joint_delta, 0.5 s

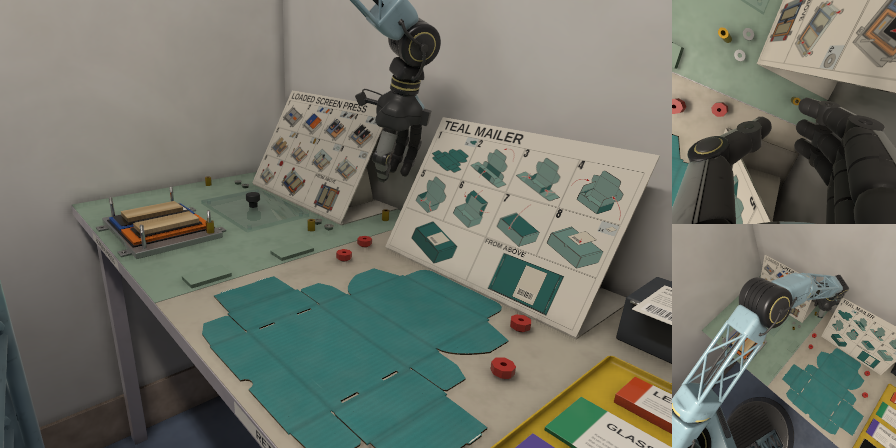R joints 65 68 -12 62 33 52 -46, 401 -807 148, 24 3 -97, 69 -71 15, 31, tips 0 -29 176, 30 27 178, 0 26 179, -30 27 178. Torso joints 688. Base. Camera -603 -370 435, 89 -28 -37, -29 -96 1

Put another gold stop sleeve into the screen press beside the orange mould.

R491588493397514506524501t500500500i500500500m500500500r500500500 B500500500
